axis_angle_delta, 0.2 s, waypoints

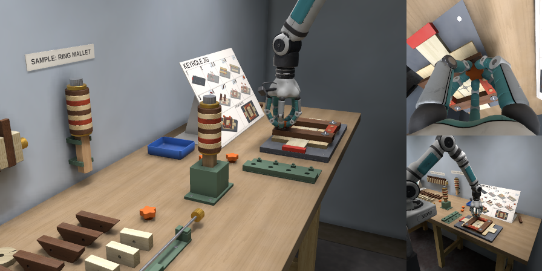R 527 -177 910, 0 1 -100, 14 -99 -1, 24, tips 0 -19 144, 17 -8 144, 15 13 145, -11 19 139, -18 -2 144. Base. Camera 182 1109 1309, 42 -85 -32, -90 -44 -1

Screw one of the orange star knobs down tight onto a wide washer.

position: 0.1 -0.1 0.3; rotation: -0.18 -0.07 -0.98 0.9; gripper: 1.1; thumb: 0.0 0.1 -0.1; index: -0.2 0.2 -0.1; middle: -0.2 -0.2 -0.1; ring: 0.0 0.0 0.0; little: 0.2 -0.1 -0.1
base: 0.0 0.0 0.0
